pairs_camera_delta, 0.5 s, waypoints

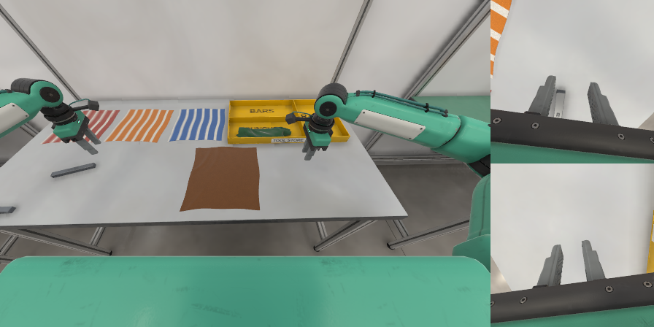R 225 -37 597, 0 61 79, -2 -79 61, 27. L -566 -65 614, 1 62 79, 32 74 -59, 44. Base. Head 0 52. Camera 1356, 0 -61 -79

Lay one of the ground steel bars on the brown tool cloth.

R: position x=+0 y=+0 z=+0 | L: position x=-113 y=+40 z=-11 rotation rx=+0.8 ry=-2.2 rz=-2.0 | head pan=+0.1 tilt=+0.0
